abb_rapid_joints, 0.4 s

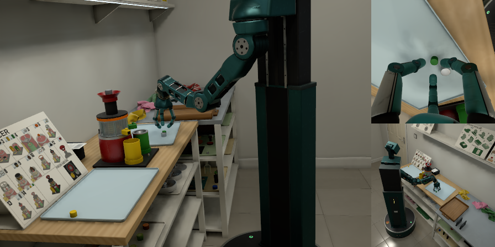R joints 84 41 71 -18 -73 -148, 113 -586 833, 6 -8 -100, 43 90 -5, 37, tips 0 -27 153, 23 13 152, -23 13 152. Torso joints 594. Base. Camera 1124 919 1320, -59 -77 -26, -77 63 -9
MoveAbsJ [84.3,41.1,70.9,-18.0,-72.8,-148.0], vmax, fine, tool0;
g_MoveTo 37.1;
Set_thumb [0.0,-27.2,152.8];
Set_index [23.0,13.3,151.9];
Set_middle [-23.1,13.4,152.2];
Set_torso [593.6];
Set_base [0.0,0.0,0.0];

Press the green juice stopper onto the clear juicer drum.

MoveAbsJ [84.1,40.8,70.2,-18.4,-71.9,-147.3], vmax, fine, tool0;
g_MoveTo 36.7;
Set_index [22.4,13.0,152.1];
Set_middle [-23.1,13.6,152.1];
Set_base [-0.2,0.0,0.0];
